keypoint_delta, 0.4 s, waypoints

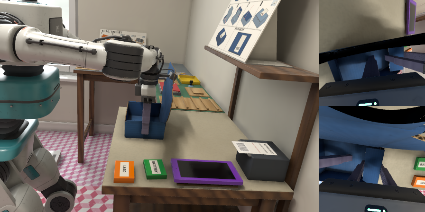R -17 386 892, 0 100 1, 6 1 -100, 54. L -13 409 988, 5 80 -59, 6 -59 -80, 0. Base. Camera 424, 3 32 95, 100 -9 0

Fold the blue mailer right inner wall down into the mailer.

R502506491501501478498500518 L499515496499502501498502501 B500500499
